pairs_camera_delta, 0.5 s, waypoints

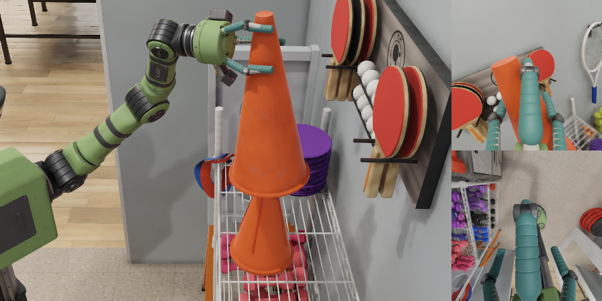R -408 484 976, -2 81 58, -69 41 -59, 102. L 86 -190 989, 91 15 -40, -42 38 -82, 71. Camera 1031, 2 -81 -58

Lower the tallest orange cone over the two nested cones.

R: position x=+0 y=-1 z=+1 rotation rx=-0.1 ry=+0.0 rz=+0.0 | L: position x=+18 y=+32 z=+102 rotation rx=+1.2 ry=-1.5 rz=+2.2 grip=-4
